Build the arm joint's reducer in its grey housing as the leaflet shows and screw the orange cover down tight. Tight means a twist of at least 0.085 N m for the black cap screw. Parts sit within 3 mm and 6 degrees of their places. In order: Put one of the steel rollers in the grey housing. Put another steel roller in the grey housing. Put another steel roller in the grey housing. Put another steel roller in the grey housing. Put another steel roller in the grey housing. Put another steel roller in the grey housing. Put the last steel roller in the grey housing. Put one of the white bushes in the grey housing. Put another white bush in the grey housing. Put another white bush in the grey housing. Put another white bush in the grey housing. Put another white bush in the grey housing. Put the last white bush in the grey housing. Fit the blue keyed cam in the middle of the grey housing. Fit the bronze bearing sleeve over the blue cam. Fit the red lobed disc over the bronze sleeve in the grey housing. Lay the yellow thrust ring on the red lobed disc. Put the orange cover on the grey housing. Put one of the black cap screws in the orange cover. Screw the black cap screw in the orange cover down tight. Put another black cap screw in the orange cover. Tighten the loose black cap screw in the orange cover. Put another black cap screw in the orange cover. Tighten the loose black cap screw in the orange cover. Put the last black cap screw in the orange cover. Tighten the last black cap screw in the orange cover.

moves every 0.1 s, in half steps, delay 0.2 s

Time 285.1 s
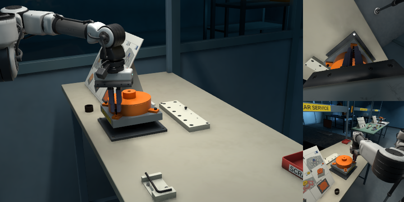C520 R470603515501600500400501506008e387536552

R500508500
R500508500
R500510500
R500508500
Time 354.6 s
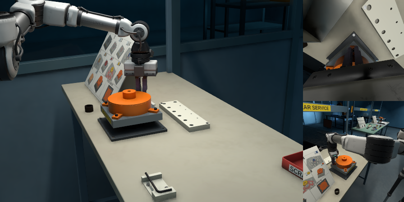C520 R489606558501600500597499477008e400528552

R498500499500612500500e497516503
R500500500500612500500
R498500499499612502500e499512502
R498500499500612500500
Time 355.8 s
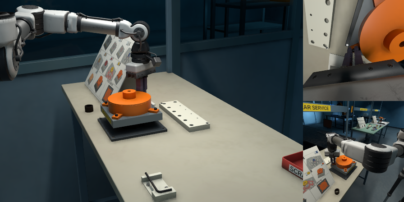C520 R488606558500600500441500419012e399536554

R500498500500476500500
R500500500500436500500e496494499
R500500500500402500500e499484498
R500500500500390500500
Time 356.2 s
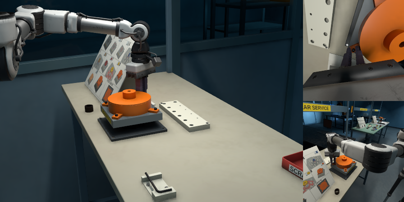C520 R488606558500600500446500416013e399536554

R500500500500388500500e501486498
R500500500500388500500
R500500500500388500500e503482497
R500500500500388500500
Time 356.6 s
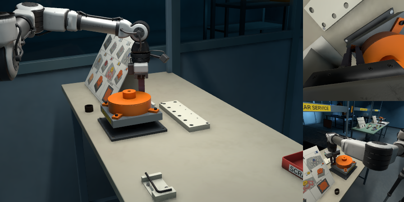C520 R488606558500600500514500401013e399533553

R500500500500388500500e501480496
R500500500500388500500
R500500500500390500500e505480495
R500500500499390502500
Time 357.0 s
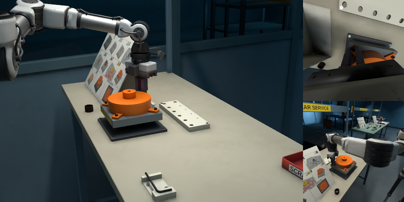C520 R488606558501600500580499440013e400530553

R500500500499388502500e505480495
R500500500500388500500
R500498500502388501500e506474493
R498500499500388500500
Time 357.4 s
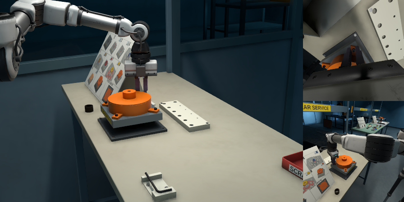C520 R488606558500600499599500512013e401526552

R500500500500412500500
R500500500500454500500
R500500500500486500500
hold
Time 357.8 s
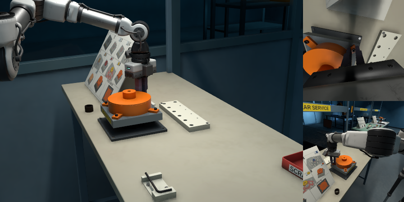C520 R488606558500600500566500575013e402523551

hold
R500500500500500500487
hold
hold
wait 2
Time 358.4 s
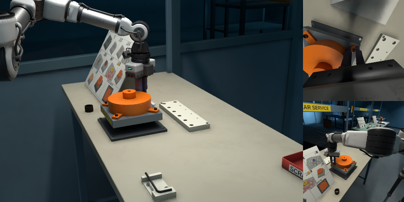C520 R488606558500600500561500580013e402522551

hold
R501500498500508500500e502494499
R501500498500544500500e500500500
R501500498500584500500
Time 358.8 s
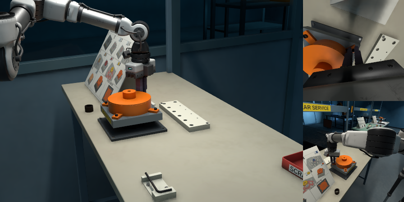C520 R488606558500600500561500579008e402522551

R501500498500606500500
R501500498498612499500e492522506
R501500498498614499500
R501500498500614500500e495518505
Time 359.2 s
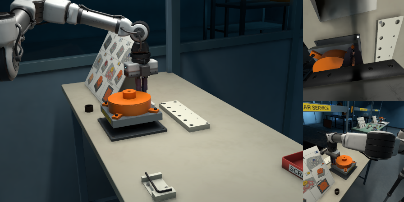C520 R488606558500600500594500535008e401525552

R499500498500612500500
R499500498498612499500e497516503
R499500498498612499500
R499500498500612500500
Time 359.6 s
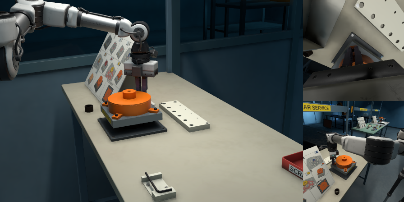C520 R489606558501600500591500459008e400528553

R499500498500612500500e497518503
R499500498499612502500
R498500499499614502500e499510502
R498498499500614500500
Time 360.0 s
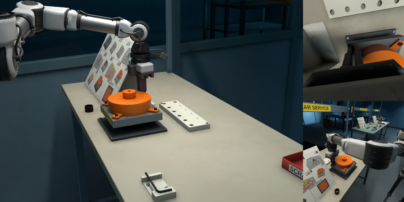C520 R489606558501600500536500407008e399532553

R498498499498612499500e498512501
R498498499500604500510
R498498499500568500505
R498498499500528500500
